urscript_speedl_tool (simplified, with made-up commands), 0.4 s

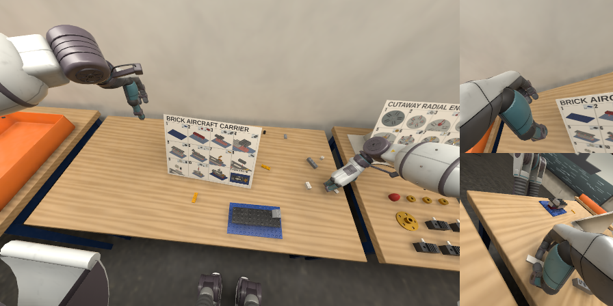R 491 734 317, 0 100 0, -92 0 -38, 1, tips 24 41 133, 27 72 135, 9 54 87. L -321 383 481, 0 100 0, 24 0 -97, 69, tips 21 -13 153, 30 -103 155, 6 -102 154. Base. Camera 733, 0 81 58, 100 0 0

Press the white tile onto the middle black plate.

right: speedl(in_tool([0.000, -0.002, -0.008, 0.00, 0.00, 0.00]), a=5)
right: rq_move(255)
right: set_thumb([0.000, 0.000, 0.000])
right: set_index([0.000, 0.000, 0.000])
right: set_middle([0.000, 0.000, -0.003])
left: speedl(in_tool([0.000, 0.000, 0.000, 0.00, 0.00, 0.00]), a=5)
left: rq_move(109)
left: set_thumb([0.000, 0.000, 0.000])
left: set_index([0.000, 0.000, 0.000])
left: set_middle([0.000, 0.000, 0.000])
set_base([0.000, 0.000, 0.000])
